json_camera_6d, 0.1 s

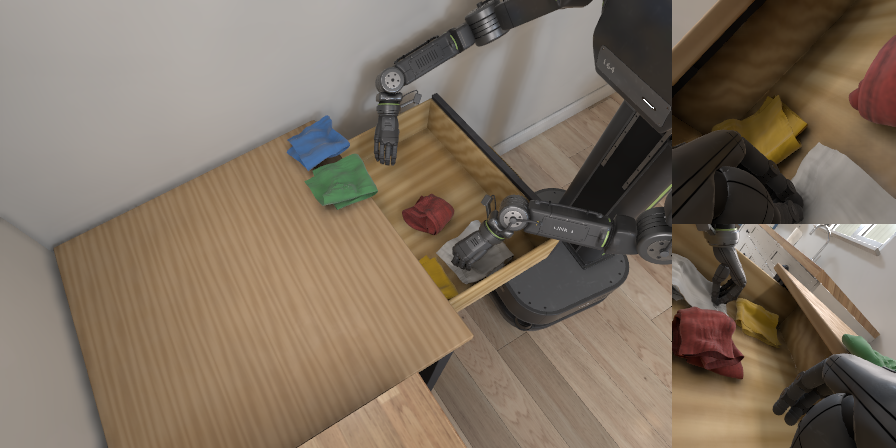R 155 -188 1284, 6 68 73, -11 73 -67, 29, tips 13 19 105, 18 60 106, 3 60 105, -10 61 102, -23 62 92. L 326 91 1201, 4 51 86, 90 -39 18, 0, tips 13 -36 104, 18 -42 105, 4 -44 106, -10 -38 102, -24 -40 92. Base. Camera 1802, -9 -48 -87
{"right": {"position": [0.155, -0.188, 1.284], "rotation": [0.992, 0.042, -0.122, -0.114, 0.731, -0.673], "gripper": 0.029, "thumb": [0.013, 0.019, 0.105], "index": [0.018, 0.060, 0.106], "middle": [0.003, 0.060, 0.105], "ring": [-0.010, 0.061, 0.102], "little": [-0.023, 0.062, 0.092]}, "left": {"position": [0.326, 0.091, 1.201], "rotation": [-0.428, -0.770, 0.473, 0.903, -0.388, 0.185], "gripper": 0.000, "thumb": [0.013, -0.036, 0.104], "index": [0.018, -0.042, 0.105], "middle": [0.004, -0.044, 0.106], "ring": [-0.010, -0.038, 0.102], "little": [-0.024, -0.040, 0.092]}, "base": [0.000, 0.000, 0.000]}

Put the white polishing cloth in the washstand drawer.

{"right": {"position": [0.155, -0.188, 1.284], "rotation": [0.992, 0.042, -0.122, -0.114, 0.731, -0.672], "gripper": 0.029, "thumb": [0.013, 0.019, 0.105], "index": [0.018, 0.060, 0.106], "middle": [0.003, 0.060, 0.105], "ring": [-0.010, 0.061, 0.102], "little": [-0.023, 0.062, 0.092]}, "left": {"position": [0.330, 0.084, 1.193], "rotation": [-0.416, -0.775, 0.475, 0.908, -0.378, 0.178], "gripper": 0.000, "thumb": [0.015, -0.054, 0.096], "index": [0.017, -0.032, 0.101], "middle": [0.004, -0.037, 0.103], "ring": [-0.010, -0.039, 0.102], "little": [-0.023, -0.041, 0.092]}, "base": [0.000, 0.000, 0.000]}
